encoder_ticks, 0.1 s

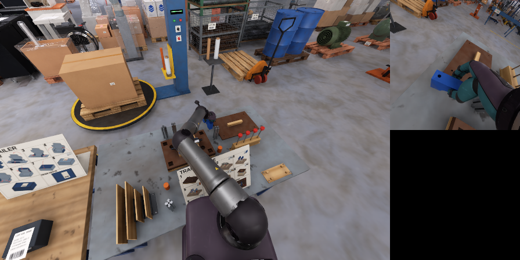R joints -31 94 -67 51 49 38 70, 780 1 893, 23 11 -97, 41 -91 0, 25, tips 15 26 124, 23 65 125, 7 65 125, -10 40 60, -21 40 54. Torso joints 820. Base. Camera 21 151 1700, 63 -4 -77, -6 -100 0
1693,3115,1285,2632,2608,2475,2848,25,15,26,124,23,65,125,7,65,125,-10,40,60,-21,40,54,820,0,0,2048

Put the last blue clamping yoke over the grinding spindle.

1692,2969,1452,2797,2641,2301,2502,10,17,47,118,22,55,122,6,55,121,-10,41,58,-21,40,53,820,0,0,2048
